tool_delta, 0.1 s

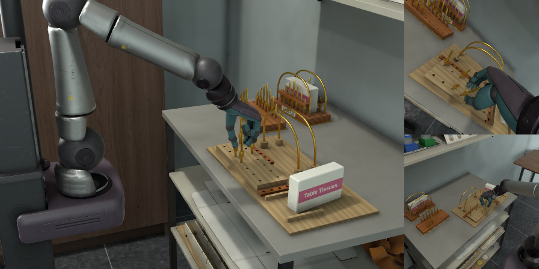R 103 579 1258, 0 100 0, 89 0 46, 19, tips 15 30 125, 24 64 125, 6 64 125, -10 40 66, -22 39 60. Base. Camera 668, 0 41 91, 100 0 0

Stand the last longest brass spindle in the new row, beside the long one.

R500500525500500500489t500506500i500495500m500496500r500500500l500500500
